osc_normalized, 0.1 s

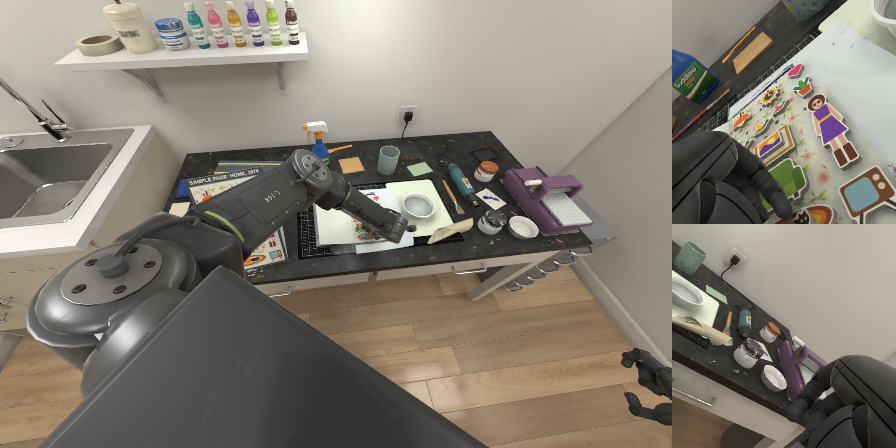R 378 -380 234, 28 9 -96, 91 28 30, 22, tips 14 15 90, 14 63 92, 6 37 62, -8 34 55, -18 33 50. L 562 152 24, 0 0 -100, -66 -75 0, 0, tips 14 -29 91, 16 -46 92, 5 -36 62, -9 -34 55, -18 -33 50. Base. Head 31 54. Camera 115 36 701, 49 30 -81, 52 -85 0

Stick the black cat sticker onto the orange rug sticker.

[0.000, 0.000, 0.000, 0.000, 0.000, 0.000, 0.44, 0.000, 0.000, 0.000, 0.000, 0.000, 0.000, 0.000, 0.000, 0.000, 0.000, 0.000, 0.000, 0.000, 0.000, 0.000, -0.004, -0.003, -0.016, 0.000, 0.000, 0.000, 1.00, 0.000, -0.010, 0.000, 0.000, 0.000, 0.000, 0.000, 0.000, 0.000, 0.000, 0.000, 0.000, 0.000, 0.000, 0.000, 0.000, 0.000, 0.000, 0.000, 0.000]
